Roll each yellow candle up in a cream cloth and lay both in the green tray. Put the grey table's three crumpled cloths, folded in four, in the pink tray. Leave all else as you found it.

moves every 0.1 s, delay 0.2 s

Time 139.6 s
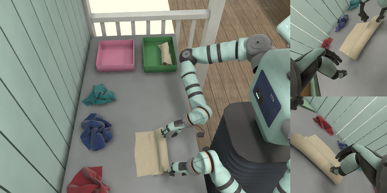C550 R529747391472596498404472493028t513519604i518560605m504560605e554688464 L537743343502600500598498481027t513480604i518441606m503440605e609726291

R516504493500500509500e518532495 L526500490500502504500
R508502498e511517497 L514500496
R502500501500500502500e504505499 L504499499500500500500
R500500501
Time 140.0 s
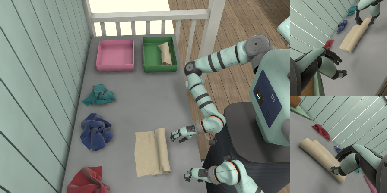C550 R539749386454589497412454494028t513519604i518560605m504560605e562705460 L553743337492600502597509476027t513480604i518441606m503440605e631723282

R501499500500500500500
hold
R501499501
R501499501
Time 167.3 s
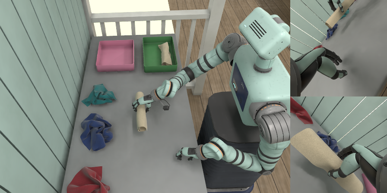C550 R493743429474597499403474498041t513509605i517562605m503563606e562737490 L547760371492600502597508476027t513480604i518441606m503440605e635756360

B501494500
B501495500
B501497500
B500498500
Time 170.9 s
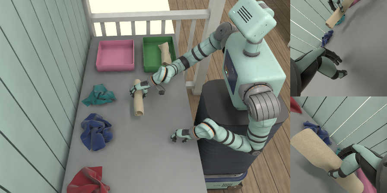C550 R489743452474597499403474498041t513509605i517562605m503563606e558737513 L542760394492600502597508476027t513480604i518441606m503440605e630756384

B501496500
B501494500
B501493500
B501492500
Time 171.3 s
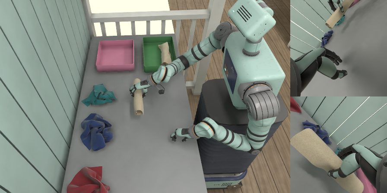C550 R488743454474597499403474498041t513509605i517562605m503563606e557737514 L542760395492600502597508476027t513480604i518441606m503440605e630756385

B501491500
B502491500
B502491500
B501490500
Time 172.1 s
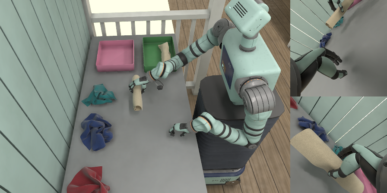C550 R487743462474597499403474498041t513509605i517562605m503563606e556737523 L541760403492600502597509476027t513480604i518441606m503440605e629756394

B502490500
B501491500
B501492500
B501493500
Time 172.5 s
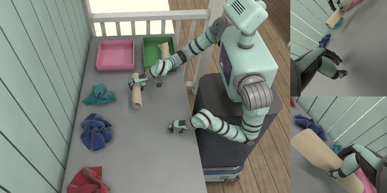C550 R486743467474597499403474498041t513509605i517562605m503563606e555737527 L540760408492600502597508476027t513480604i518441606m503440605e628756398

B501493500
B501494500
B501495500
B501496500
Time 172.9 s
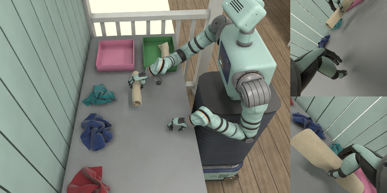C550 R486743469474597499403474498041t513509605i517562605m503563606e554737530 L539760411492600502597509476027t513480604i518441606m503440605e627756400

hold
B500499500
hold
B500499500
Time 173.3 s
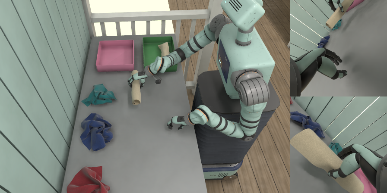C550 R485743471474597499403474498041t513509605i517562605m503563606e554737531 L539760413492600502597508476027t513480604i518441606m503440605e627756402

B500497500
B501496500
B501495500
B501494500
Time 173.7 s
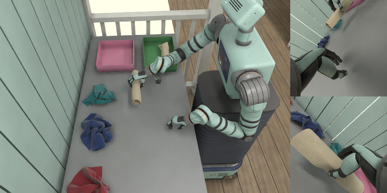C550 R485743472474597499403474498041t513509605i517562605m503563606e554737532 L539761413492600502597509476027t513480604i518441606m503440605e627756403

B501493500
B501492500
B501491500
B502491500
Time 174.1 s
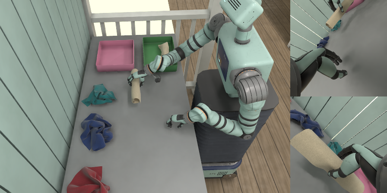C550 R485743474474597499403474498041t513509605i517562605m503563606e553737535 L538760416492600502597508476027t513480604i518441606m503440605e626756405

B502490500
B502490500
B501490500
B501490500
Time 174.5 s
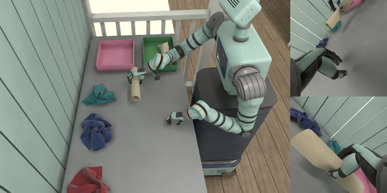C550 R484743479474597499403474498041t513509605i517562605m503563606e552737540 L537761420492600502597508476027t513480604i518441606m503440605e625756411

B502490500
B502491500
B501492500
B501492500
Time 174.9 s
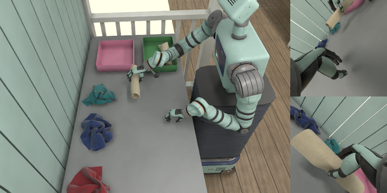C550 R483743484474597499403474498041t513509605i517562605m503563606e552737544 L537760425492600502597509476027t513480604i518441606m503440605e625756415

B501493500
B501495500
B501496500
B501497500
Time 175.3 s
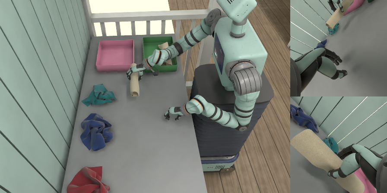C550 R482743487474597499403474498041t513509605i517562605m503563606e551737547 L536760428492600502597508476027t513480604i518441606m503440605e624756418

B500498500
hold
hold
hold
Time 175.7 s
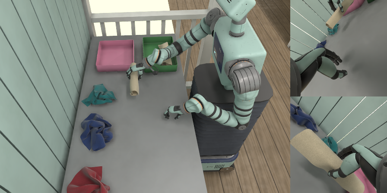C550 R482743488474597499403474498041t513509605i517562605m503563606e551737548 L536761429492600502597508476027t513480604i518441606m503440605e624756419

hold
hold
hold
hold
hold
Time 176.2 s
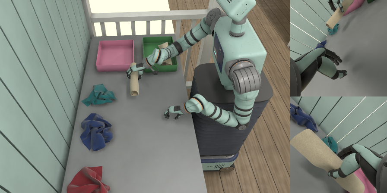C550 R482743488474597499403474498041t513509605i517562605m503563606e551737548 L536760429492600502597508476027t513480604i518441606m503440605e624756419

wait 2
R507495509
R514493518
R520491528500501500500
R524490536500502500500
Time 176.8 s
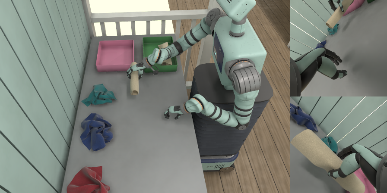C550 R484742491474597499403474498041t513509605i517562605m503563606e553738551 L536761429492600502597508476027t513480604i518441606m503440605e624756419

R525491539e520508527
R523492541501501500500e520505530
R520494542501502499500e522503530
R519496542e524500532
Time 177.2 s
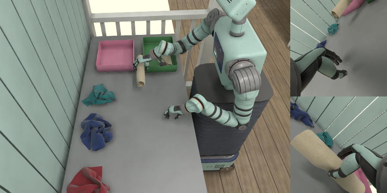C550 R494739507474596499404474500041t513509605i517562605m503563606e563742563 L536760429492600502597508476027t513480604i518441606m503440605e624756419

R517498544501501500500e527497537
R515499548e530493540
R514499550500501500500e533488542
R512499550
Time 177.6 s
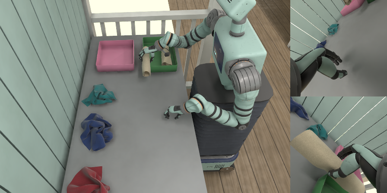C550 R500738523474596500404474501041t513509605i517562605m503563606e571741574 L536760429492600502597509476027t513480604i518441606m503440605e624756419

R510499549501501500500
R509500545
R508501538
R506502532500501500500
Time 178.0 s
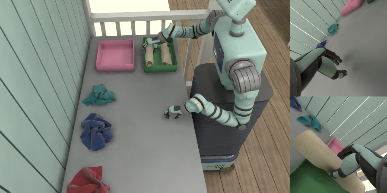C550 R506738549474596500404474502041t513509605i517562605m503563606e591733595 L536760429492600502597508476027t513480604i518441606m503440605e624756419

R505508526
R504514521
R502514514
R502511508
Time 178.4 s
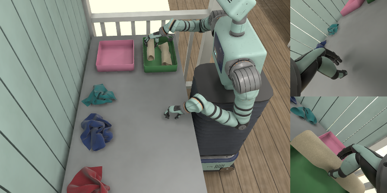C550 R508742562474597500404474502041t513509605i517562605m503563606e602729600 L536760429492600502597508476027t513480604i518441606m503440605e624756419

R502505503
R501500500
hold
hold
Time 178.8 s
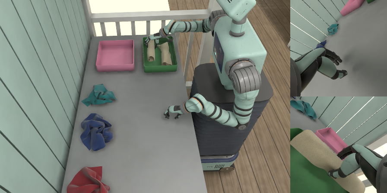C550 R508747566474597500404474503041t513509605i517562605m503563606e605730600 L536760429492600502597508476027t513480604i518441606m503440605e624756419

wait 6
R501497499
hold
hold
hold
hold
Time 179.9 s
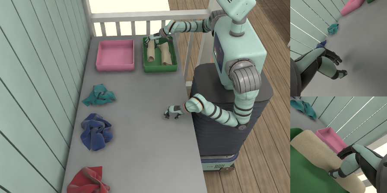C550 R508747566474597500404474503041t513509605i517562605m503563606e605730600 L536760429492600502597508476027t513480604i518441606m503440605e624756419

hold
hold
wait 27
R501502499
R501506499
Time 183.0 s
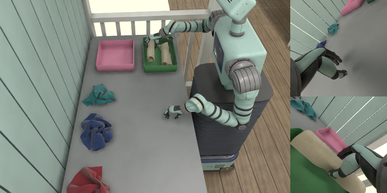C550 R508747566474597500404474503041t513509605i517562605m503563606e605730600 L536760429492600502597508476027t513480604i518441606m503440605e624756419

R501510499500500501500
R501513499
R501513499500500502500
R501511499
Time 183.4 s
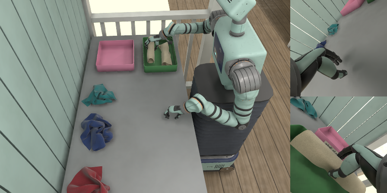C550 R508752566473596500404473503041t513509605i517562605m503563606e607732598 L536760429492600502597508476027t513480604i518441606m503440605e624756419

R502509499501500501500
R502508499501500502500
R502507499
R502506499500500501500
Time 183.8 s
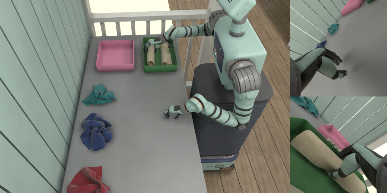C550 R508757566470596501405470502041t513509605i517562605m503563606e610735595 L536760429492600502597508476027t513480604i518441606m503440605e624756419

R503505500
R504504500500500501500
R505503499500500502500
R506502499
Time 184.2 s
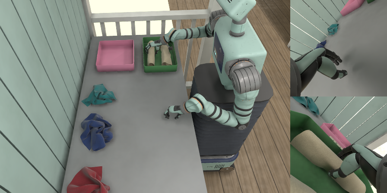C550 R509761566469595501405469502041t513509605i517562605m503563606e612736594 L536760429492600502597508476027t513480604i518441606m503440605e624756419

R505501499500500501500
R504501500
hold
hold
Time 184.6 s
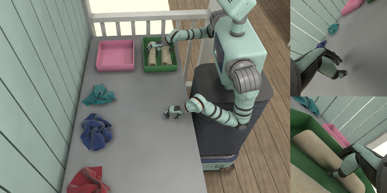C550 R511761566467594501406467502041t513509605i517563605m503563606e615736593 L536760429492600502597509476027t513480604i518441606m503440605e624756419

Rt501524496i500485497
Rt501525495m501491497
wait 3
R500500499500500498500t501524496
R500500500500500496500t501518497i500490498m500495498
Rt500506500i500501500m500503500
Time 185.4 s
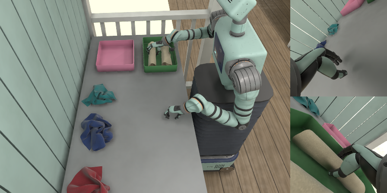C550 R511761566468595501405468503041t513510605i517563606m504564606e615736593 L536760429492600502597509476027t513480604i518441606m503440605e624756419

Rt500496500i500509500m500509500
Rt500494500i500510500m500510500
Rt500492500i500509500
R501498499t500496500i500504500m500503500
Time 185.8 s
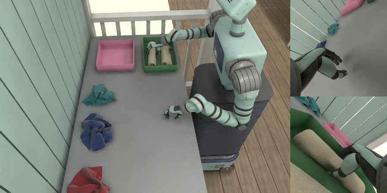C550 R511762566471596501404471503047t513510605i517569606m504570606e614736594 L536760429492600502597508476027t513480604i518441606m503440605e624756419

hold
Ri500499500
hold
hold
R501495500500500499500
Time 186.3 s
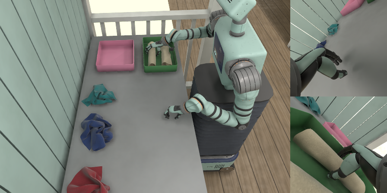C550 R511762566471596501404471502058t513504605i518575606m504575606e614736594 L536760429492600502597508476027t513480604i518441606m503440605e624756419

R500491499
R500487499500500498500
R501484499500500497500
R501482499500500497500
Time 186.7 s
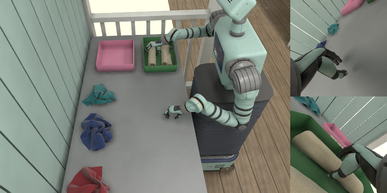C550 R511759566473596501404473503058t513504605i518574606m504575606e612734595 L536760429492600502597508476027t513480604i518441606m503440605e624756419

R500482500500500497500
R500483500500500497500
R500483499500500497500
R500483496
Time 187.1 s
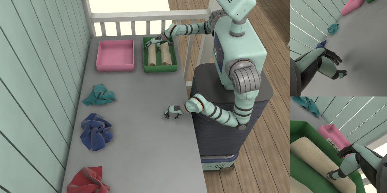C550 R511752566477597501403477503058t513504605i518574606m504575606e607731599 L536760429492600502597508476027t513480604i518441606m503440605e624756419

R499483492500499500500
R497484486500498501500
R494484478500498502500
R491484470500499502500
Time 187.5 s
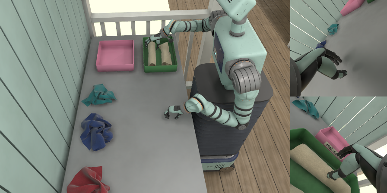C550 R510746564478598501402478502058t513504605i518574606m504575606e604729600 L536760429492600502597508476027t513480604i518441606m503440605e624756419

R489484465500499502500
R488484459500498502500
R488484457
R490487464499499501500
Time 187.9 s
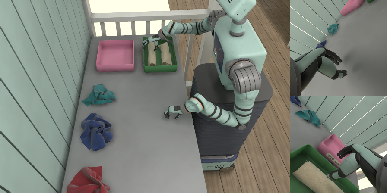C550 R505739547475597500403475499058t513504605i518574606m504575606e587733594 L536760429492600502597508476027t513480604i518441606m503440605e624756419

R493490474499499501500
R497494486500499501500
hold
hold
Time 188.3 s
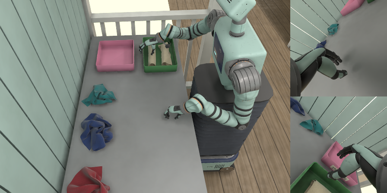C550 R501735536474597500403474498058t513504605i518574606m504575606e576736586 L536760429492600502597508476027t513480604i518441606m503440605e624756419

hold
hold
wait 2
R501499500
hold
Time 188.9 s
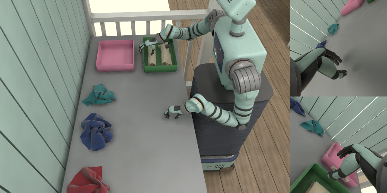C550 R501735536474597500404474498058t513504605i518574606m504575606e576736586 L536760429492600502597508476027t513480604i518441606m503440605e624756419

hold
L490498505500497500500t500498500i500503500m500503500e488502497
L478498511500495500500t500496499i500504499m500501500e475504494
L467497517500492501500t500488497i500508498m500503499e462504492
L458497522500489501500t500498500i500502500m500501500e452502490
L455496523500488502500t500494499i500504499m500503499e448499490
